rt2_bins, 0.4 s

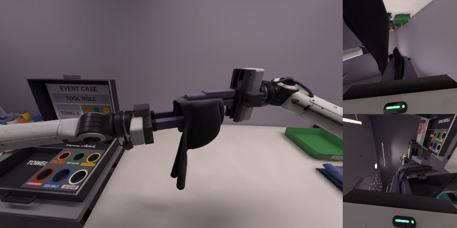R 411 26 1286, -42 91 0, -8 -4 -100, 4. L 450 19 1222, 42 -91 0, 91 42 -2, 29. Base. Head 12 30. Camera 158 19 1392, 85 18 -50, 21 -98 0

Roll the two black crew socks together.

0 128 128 128 128 128 128 255 128 128 128 128 128 128 254 128 128 128 128 128
